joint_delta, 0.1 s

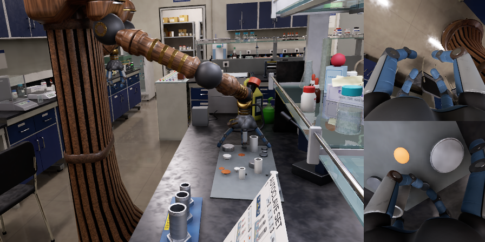R joints 23 66 -105 76 69 -71 -19, 697 -46 19, 0 0 -100, 18 98 0, 19, tips 0 -18 164, 132 0 168, 1 20 163, -130 0 171. L joints -8 -57 96 132 68 -115 108, -55 638 283, 0 0 -100, 90 -43 0, 60, tips 0 40 179, 39 0 178, 0 -39 178, -39 0 178. Torso joints 515. Base. Camera 307 -1538 606, 4 96 -27, 100 -6 -4

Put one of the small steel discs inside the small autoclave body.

R507512510522507481506485t500514489i492500505m499480485r500500499 L500500500500500500500499t500500500i500500500m500500500r500500500 B500500500
